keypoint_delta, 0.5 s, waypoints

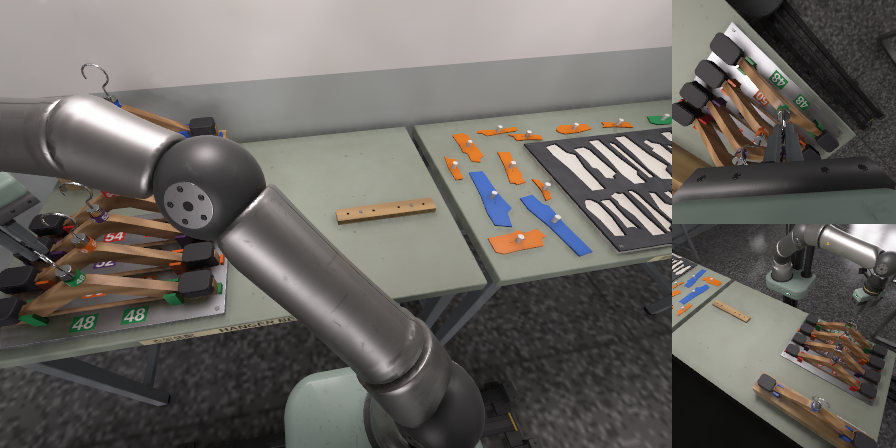R -476 394 257, 0 100 0, -53 0 -85, 4. Base. Camera 626, 0 79 62, 100 0 0

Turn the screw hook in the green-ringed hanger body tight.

R500496500496500497504500503 B500500500
